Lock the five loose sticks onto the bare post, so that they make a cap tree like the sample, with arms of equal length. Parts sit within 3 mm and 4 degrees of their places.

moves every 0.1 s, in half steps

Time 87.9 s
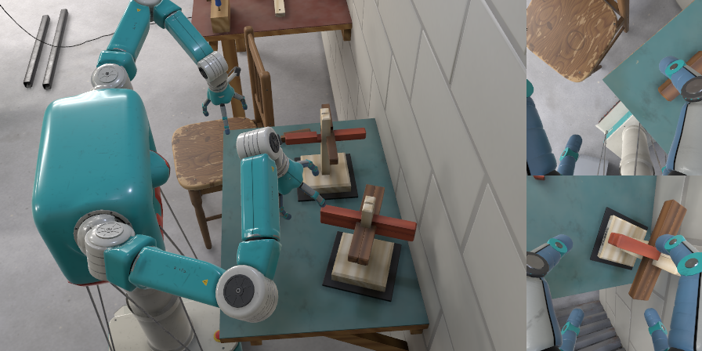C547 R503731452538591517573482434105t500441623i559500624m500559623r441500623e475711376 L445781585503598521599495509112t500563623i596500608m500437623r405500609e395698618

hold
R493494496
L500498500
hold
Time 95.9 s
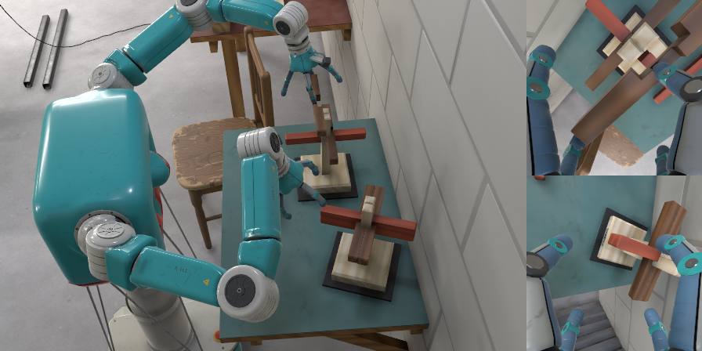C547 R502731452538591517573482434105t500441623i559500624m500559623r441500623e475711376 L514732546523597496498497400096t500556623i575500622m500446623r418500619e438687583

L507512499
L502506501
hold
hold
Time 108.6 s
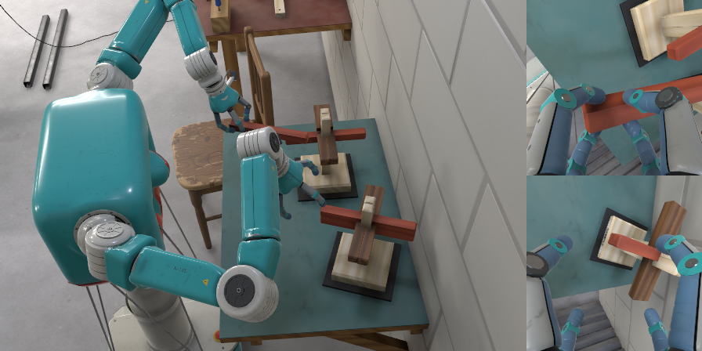C547 R502731452538591517573482434105t500441623i559500624m500559623r441500623e475711376 L460750533536593492584472546030t500521621i521500622m500477622r478500622e416681602

L479504480493446501500e531486471
L491510486495460502500e530494473
L504514493496476503500
L515512497497490501500
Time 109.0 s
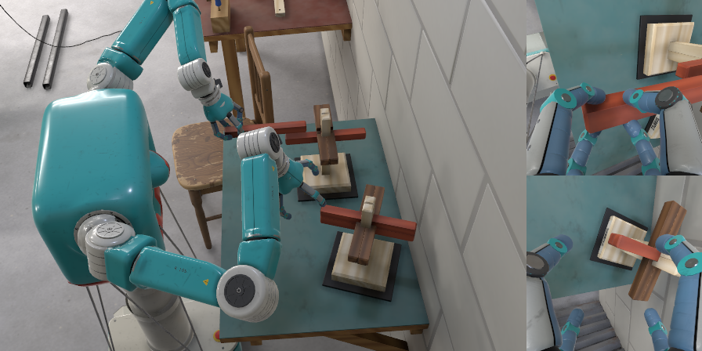C547 R502731452538591517573482434105t500441623i559500624m500559623r441500623e475711376 L458753530536593500566475571030t500521621i521500622m500477622r478500622e422679596

L514508499
L509504500
L503500499501500498500
Li462499471m501539471r539499471
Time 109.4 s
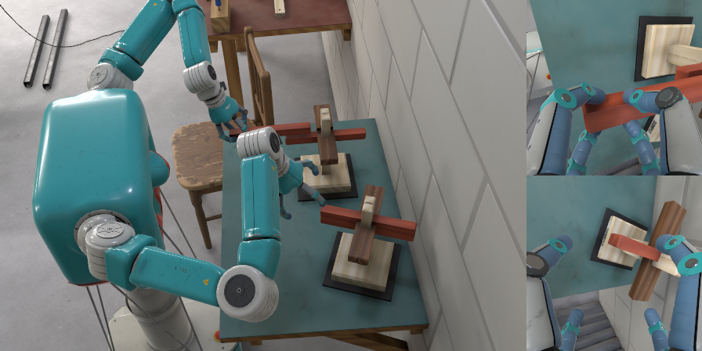C547 R502731452538591517573482434105t500441623i559500624m500559623r441500623e475711376 L460755530536593500565475572030t500521621i521500622m500477622r478500622e424681596

Li462499471m501539471r539499471
Li462499471m501539471r539499471
Li462499471m501539471r539499471
L500498500i462499471m501539471r539499471
L502500501i462499471m501539471r539499471
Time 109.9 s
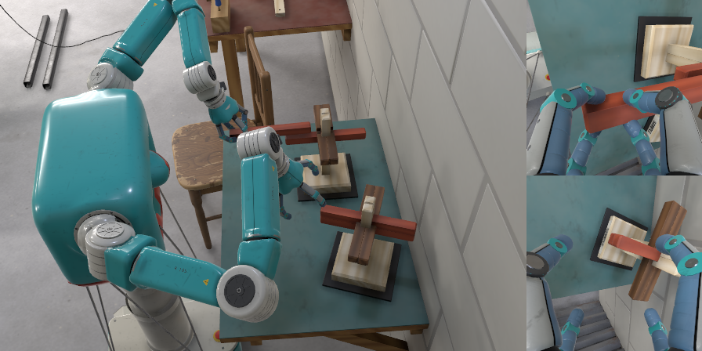C547 R502731452538591517573482434105t500441623i559500624m500559623r441500623e475711376 L460755530536593500565475572030t500521621i521500622m500477622r478500622e424681596

L504504502i462499471m502539471r539499471
L506504501502500501500i462499471m502539471r539499471
L506504501i462499471m502539471r539499471
L504504502i462499471m502539471r539499471
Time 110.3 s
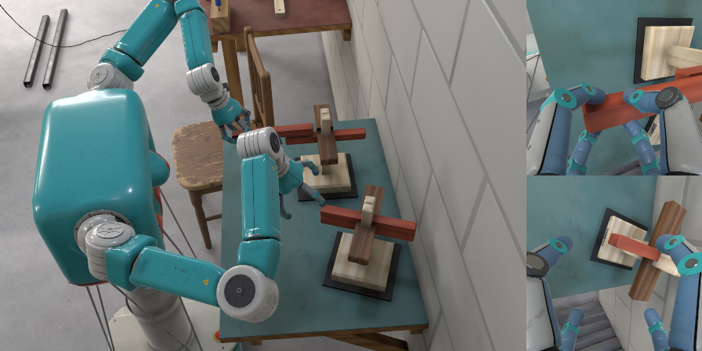C547 R502731452538591517573482434105t500441623i559500624m500559623r441500623e475711376 L462756530536593501565475572030t500521621i521500622m500477622r478500622e425682595

L504504502500502500500i462499471m502539471r539499471
L506504501i462499471m502539471r539499471
L508502502i462499471m502539471r539499471
L508498502i462498471m502539471r539498471
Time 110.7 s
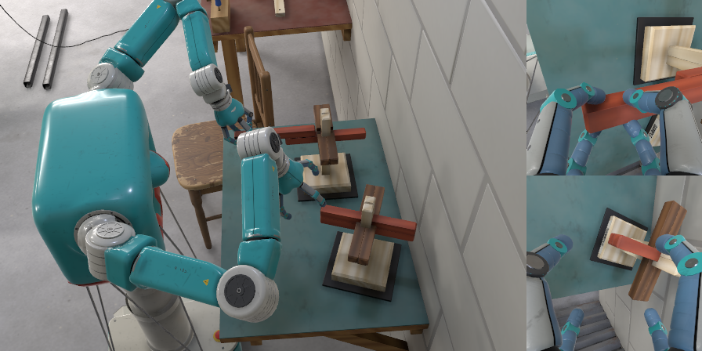C547 R502731452538591517573482434105t500441623i559500624m500559623r441500623e475711376 L464757530535594500566475571030t500521621i521500622m500477622r478500622e426683596

L509498500i462498471m502539471r539498471
L509498500i462498471m502539471r539498471
L509498500i462498471m502539471r539498471
L509496500i462498471m502539470r539498470
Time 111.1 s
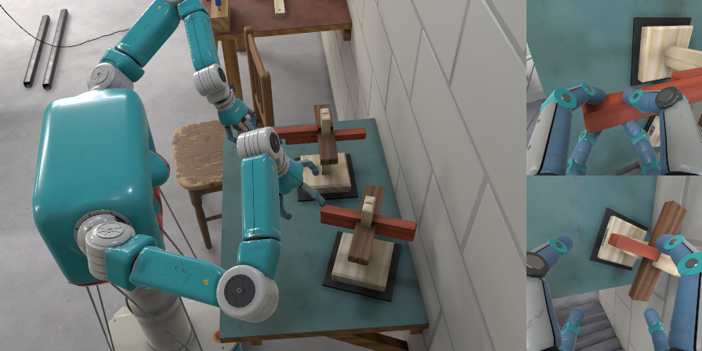C547 R502731452538591517573482434105t500441623i559500624m500559623r441500623e475711376 L466758531535594500566475571030t500521621i521500622m500477622r478500622e426683595

L509496500i462498471m502539470r539498470
L507498499i462498471m502539470r539498470
L509498500i462498471m502539471r539498471
L509496500i462498471m502539470r539498470
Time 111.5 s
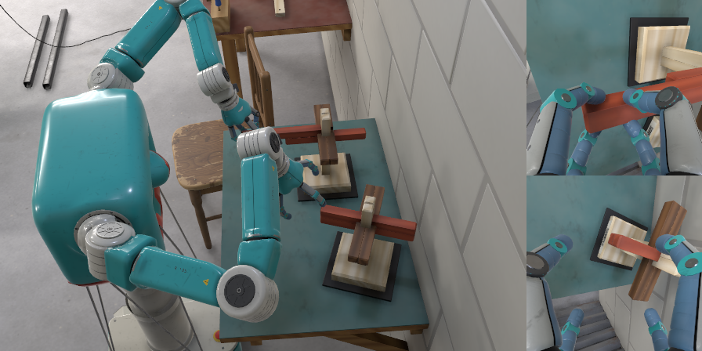C547 R502731452538591517573482434105t500441623i559500624m500559623r441500623e475711376 L468758531535594500566475571030t500521621i521500622m500477622r478500622e427684595

L505496498i462498471m502539470r539498470
L504496500i462498471m502539470r539498471
Li462498471m502539470r538498471
Li462498471m502539470r538498471
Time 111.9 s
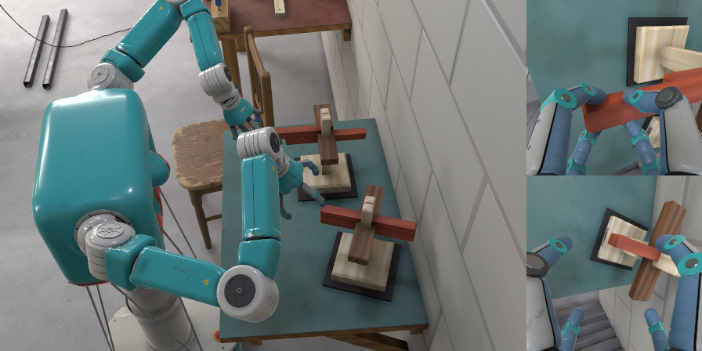C547 R502731452538591517573482434105t500441623i559500624m500559623r441500623e475711376 L469758531535594500566475571030t500521621i521500622m500477622r478500622e427684595

Li462498471m502539470r538498471
Li462498471m502539470r538498471
L500496500
L504496500
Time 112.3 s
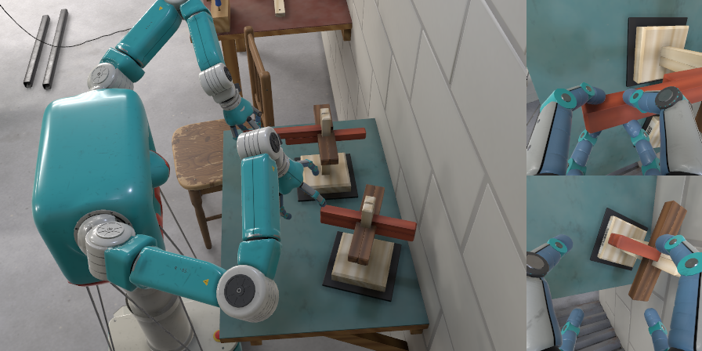C547 R502731452538591517573482434105t500441623i559500624m500559623r441500623e475711376 L470758531535594500566475571030t500521621i521500622m500477622r478500622e427684595

L512498499
L522498501
L531496501
L534496500
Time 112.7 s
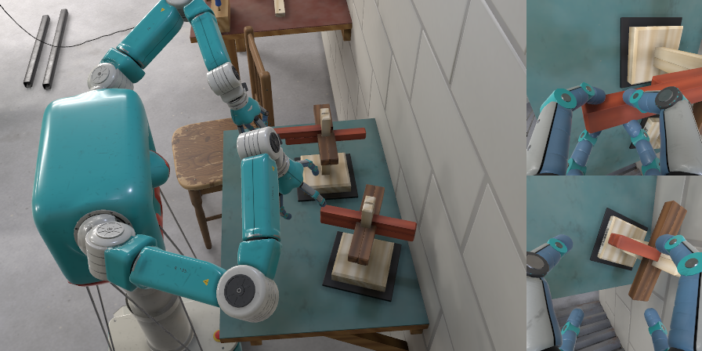C547 R502731452538591517573482434105t500441623i559500624m500559623r441500623e475711376 L475758531535594500566475571030t500521621i521500622m500477622r478500622e429685594

L534496500
L536496501
L536498501
L536498501
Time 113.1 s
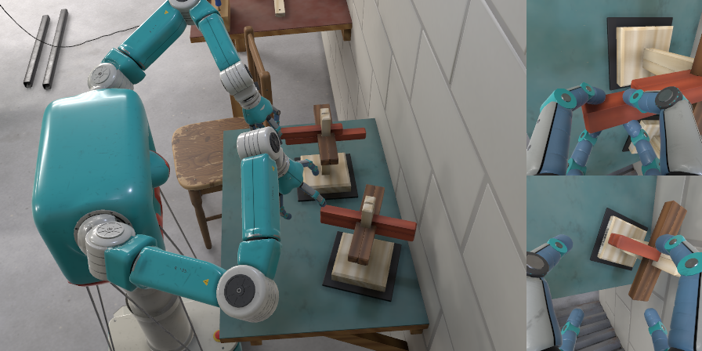C547 R502731452538591517573482434105t500441623i559500624m500559623r441500623e475711376 L484758531535594500566475571030t500521621i521500622m500477622r478500622e431687592

L536496501
L536496501
L536496501
L536496501
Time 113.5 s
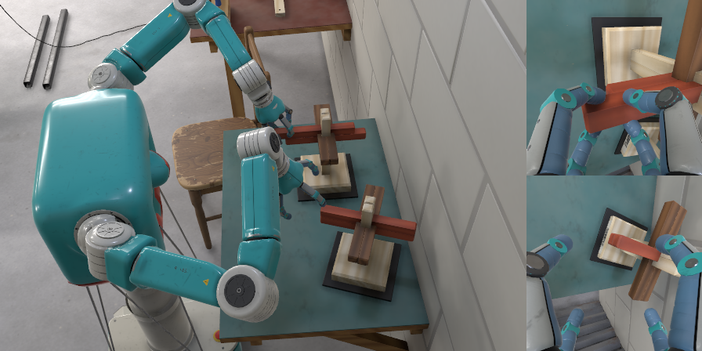C547 R502731452538591517573482434105t500441623i559500624m500559623r441500623e475711376 L492758531535594500566475571030t500521621i521500622m500477622r478500622e434689590

L534496500
L530496500
L525496500
L516496500
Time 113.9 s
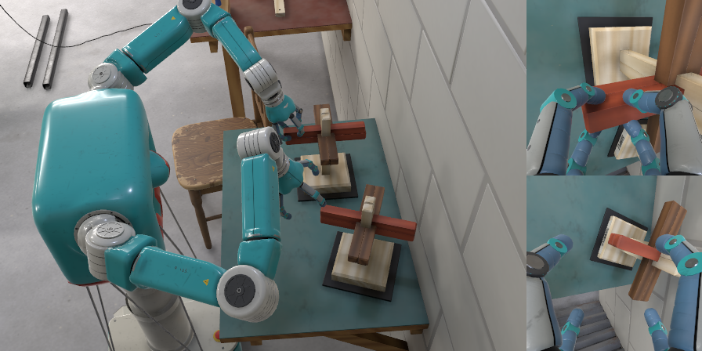C547 R502731452538591517573482434105t500441623i559500624m500559623r441500623e475711376 L499758531535594500566475571030t500521621i521500622m500477622r478500622e437690587

L506496501
L500498500
hold
L498496499502500501500
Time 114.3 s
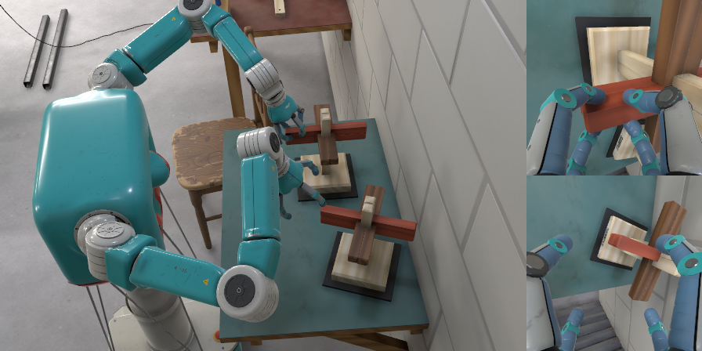C547 R502731452538591517573482434105t500441623i559500624m500559623r441500623e475711376 L499758531535594500566475571030t500521621i521500622m500477622r478500622e437691587

hold
hold
Lt500479488i469500480m500532481r532500480
Lt500492497i488500495m500512495r512500495
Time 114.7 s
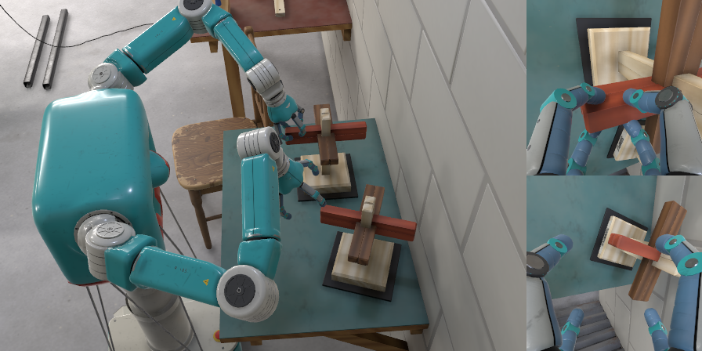C547 R502731452538591517573482434105t500441623i559500624m500559623r441500623e475711376 L499758531535594501566475571031t500521622i521500622m500477622r478500622e438691586

L498498499t500501500i501500500m500499500r499500500
Lt500502500i502500500m500498500r498500500
Lt500503500i503500500m500497500r497500500
Lt500503500i504500500m500496500r496500500
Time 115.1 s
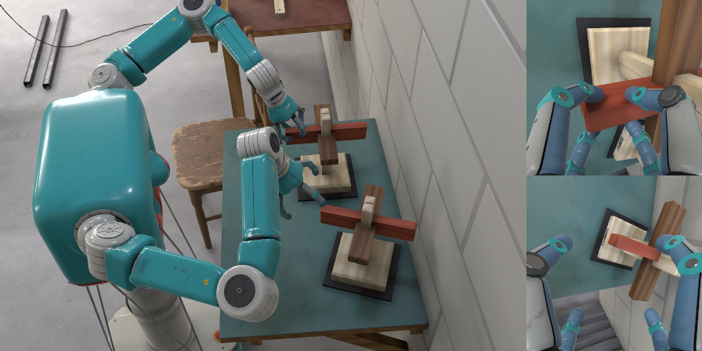C547 R502731452538591517573482434105t500441623i559500624m500559623r441500623e475711376 L499758531535594501566475571037t500525622i524500622m500474622r475500623e438691586

Lt500509500i510500500m500491500r491500500
Lt500511500i511500500m500491500r491500500
Lt500507501i507500501m500494501r494500501
Lm500498501
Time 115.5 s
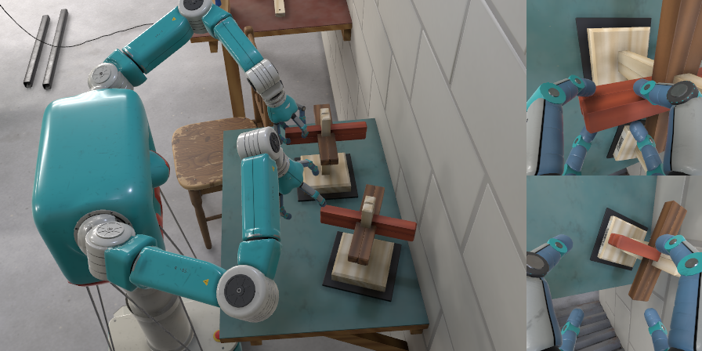C547 R502731452538591517573482434105t500441623i559500624m500559623r441500623e475711376 L500758531535594501566475571055t500534623i534500623m500466623r466500623e438691586

hold
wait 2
L496490500t500504500i504500500m500496500r496500500
L491482500t500512500i513500500m500488500r488500500
L487470500t500519500i519500500m500481500r481500500
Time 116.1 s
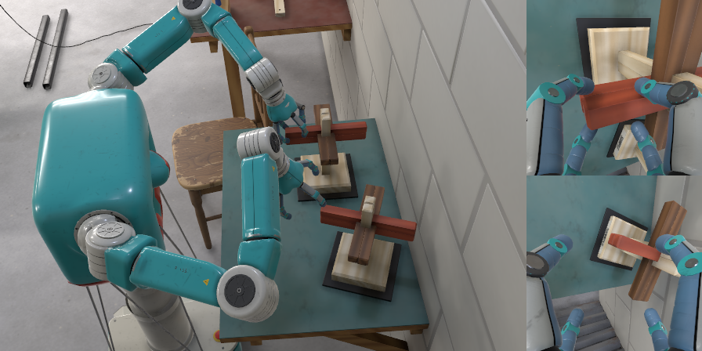C547 R502731452538591517573482434105t500441623i559500624m500559623r441500623e475711376 L499756531535594501566475571061t500538623i537500624m500463623r463500624e437690587

L482460500t500515500
L470450500r490500499
L458442498
L446438499
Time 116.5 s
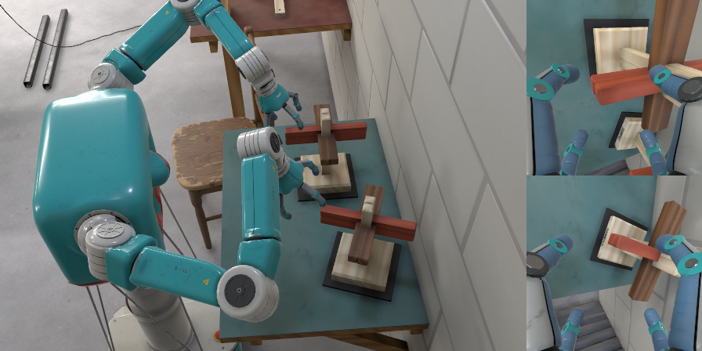C547 R502731452538591517573482434105t500441623i559500624m500559623r441500623e475711376 L493746531535594501566475571091t500552623i552500624m500448624r448500623e433684589

L439442499
L442450499
L449458498
L462468498
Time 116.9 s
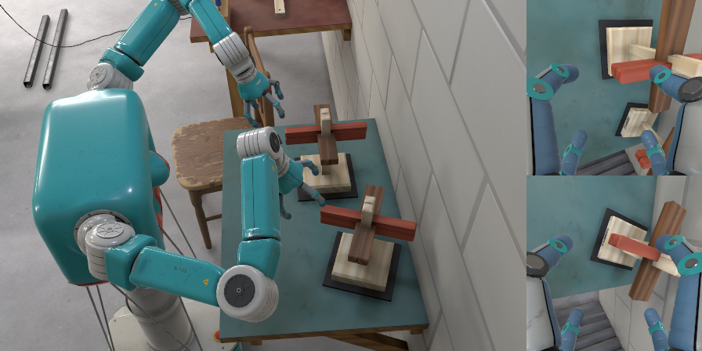C547 R502731452538591517573482434105t500441623i559500624m500559623r441500623e475711376 L481736531535594501566475571092t500553623i553500624m500447623r447500623e426678593

L475478500
L488490501
hold
hold
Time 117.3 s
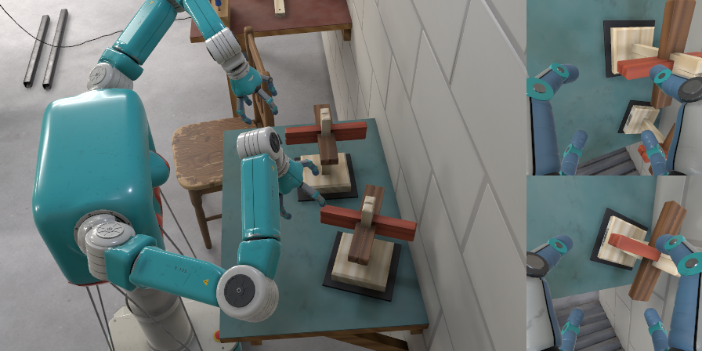C547 R502731452538591517573482434105t500441623i559500624m500559623r441500623e475711376 L478733531535594501566475571092t500553623i553500624m500447623r447500623e424677593

L498498499
Le496494498
hold
hold
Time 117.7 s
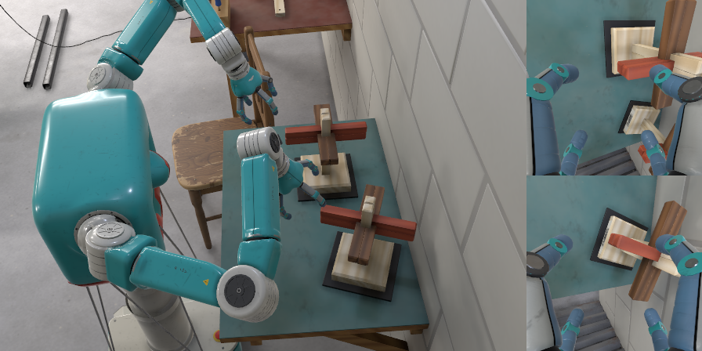C547 R502731452538591517573482434105t500441623i559500624m500559623r441500623e475711376 L478733531535594501566475571092t500553623i553500624m500447623r447500623e423676593

hold
hold
hold
hold
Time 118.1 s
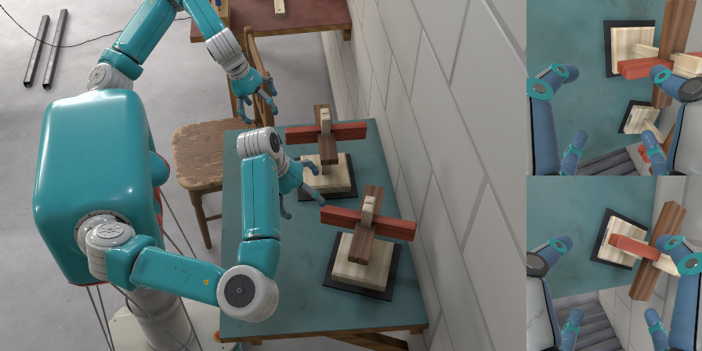C547 R502731452538591517573482434105t500441623i559500624m500559623r441500623e475711376 L478733531535594501566475571092t500553623i553500624m500447623r447500623e423676593

hold
hold
hold
